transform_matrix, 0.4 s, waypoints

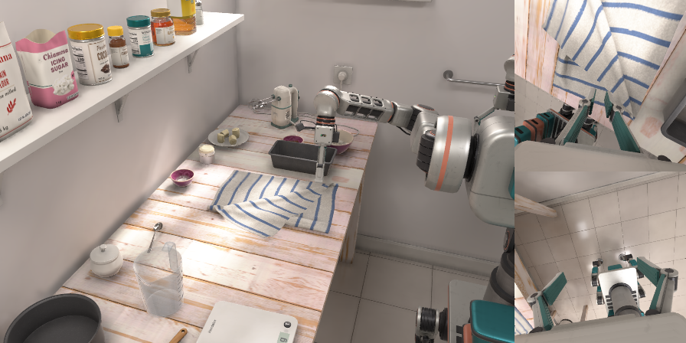R 489 74 996, 0 0 -100, 0 -100 0, 144. L 230 637 885, -36 -3 -93, 93 12 -36, 22. Camera -1096 384 1720, 80 29 -52, 34 -94 -1
right matrix: 1.000 0.000 -0.001 0.489 0.000 -1.000 0.001 0.074 -0.001 -0.001 -1.000 0.996; gripper: 0.144
left matrix: -0.124 0.926 -0.355 0.230 0.992 0.123 -0.027 0.637 0.019 -0.356 -0.934 0.885; gripper: 0.022

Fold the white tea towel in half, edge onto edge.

right matrix: 1.000 0.000 -0.001 0.489 0.000 -1.000 0.001 0.075 -0.001 -0.001 -1.000 0.996
left matrix: -0.239 0.941 -0.240 0.128 0.971 0.239 -0.027 0.676 0.032 -0.239 -0.970 0.884; gripper: 0.023
